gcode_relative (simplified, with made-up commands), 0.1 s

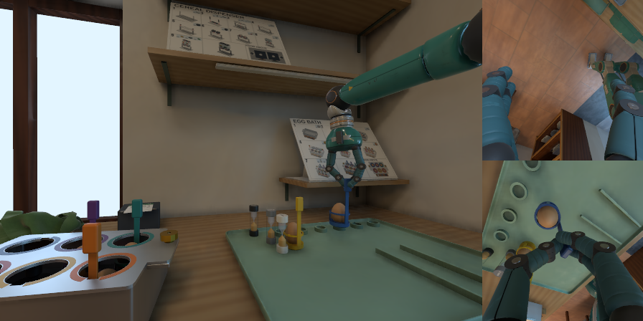R 340 -655 172, -10 5 -99, -99 -10 9, 0, tips 0 -7 144, 12 -1 143, -12 11 147. L 246 470 242, 0 0 -100, 0 -100 0, 126, tips 0 75 145, 12 -74 147, -12 -74 147. Base. Head -46 0. Camera 167 -65 230, 70 -72 0, -72 -70 0

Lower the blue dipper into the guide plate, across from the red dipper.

T1 G91 G1 X0.2 Y0.2 Z10.3
